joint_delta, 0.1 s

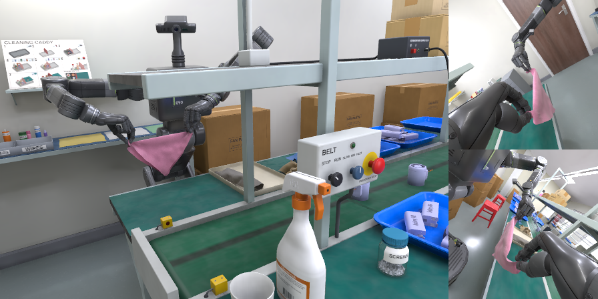R joints 66 99 -70 106 152 -68 -88, 329 -359 201, 8 37 -93, 19 91 37, 0, tips 15 39 126, 25 50 126, 7 50 126, -10 43 56, -22 42 51. L joints 131 13 -132 127 -24 -18 140, 327 -108 202, 8 -36 -93, -20 91 -37, 0, tips 18 -36 123, 23 -50 124, 7 -45 125, -10 -43 56, -22 -42 51. Torso joints 246. Base. Camera 1482 -620 461, -83 49 -27, 51 86 -5

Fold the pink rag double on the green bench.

R489505479494507505465500t502522492i497490496m499491496r500500500l500500500 L469488502499526476456500t499487496i499506498m498507496r500500500l500500500 B500500500
